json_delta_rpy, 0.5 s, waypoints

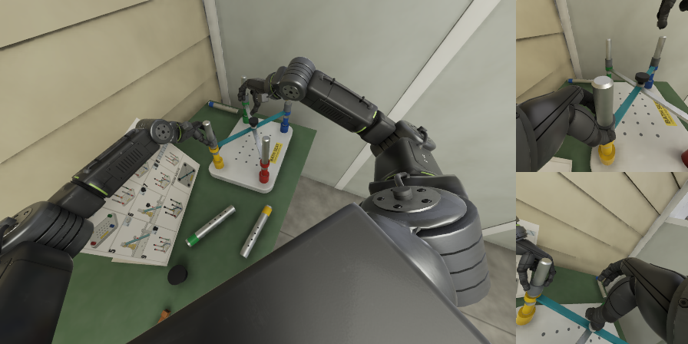R 564 -248 316, 30 25 -92, 94 8 33, 49, tips 12 9 104, 20 70 106, 5 69 105, -8 34 55, -18 33 50. L 602 -112 194, -26 -54 -80, -90 44 0, 28, tips 12 -18 105, 19 -57 105, 5 -59 105, -8 -36 47, -18 -35 43. Base. Camera 117 -37 652, 49 -28 -82, -49 -87 0

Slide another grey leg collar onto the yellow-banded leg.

{"right": {"position": {"x": -0.1, "y": 0.0, "z": 0.0}, "thumb": {"thumb_x": 0.1, "thumb_y": 0.0, "thumb_z": 0.0}, "index": {"index_x": 0.0, "index_y": -0.7, "index_z": 0.0}, "middle": {"middle_x": 0.0, "middle_y": 0.2, "middle_z": 0.0}, "ring": {"ring_x": 0.0, "ring_y": 0.0, "ring_z": 0.1}, "little": {"little_x": 0.2, "little_y": 0.0, "little_z": 0.0}}, "left": {"position": {"x": -0.6, "y": 0.1, "z": -10.5}, "rotation": {"roll": 0.0, "pitch": 0.0, "yaw": 0.1}, "grip": 0.15, "thumb": {"thumb_x": 0.0, "thumb_y": -14.0, "thumb_z": -3.0}, "index": {"index_x": -0.8, "index_y": 6.1, "index_z": -1.6}, "middle": {"middle_x": -0.1, "middle_y": 6.2, "middle_z": -1.9}, "ring": {"ring_x": -0.1, "ring_y": 0.7, "ring_z": 0.6}, "little": {"little_x": 0.3, "little_y": 0.0, "little_z": 0.0}}, "base": {"forward": -0.1, "left": 0.3, "turn_left": 0.0}}
